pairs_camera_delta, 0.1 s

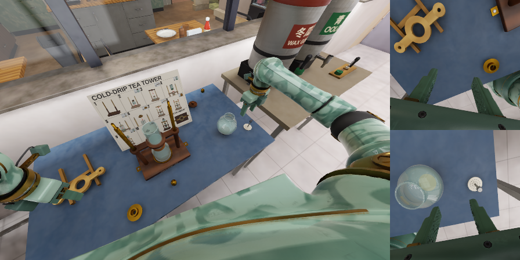R 252 -92 626, 0 56 83, 85 -43 29, 50. L -384 194 391, -1 56 83, 99 12 -7, 60. Base. Camera 636, 0 -56 -83

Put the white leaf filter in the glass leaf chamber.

R: position x=+34 y=+3 z=+39 rotation rx=+0.4 ry=+0.1 rz=+0.0 | L: position x=+0 y=+0 z=+0 | base forward=+0 left=+0 turn_left=+0.0
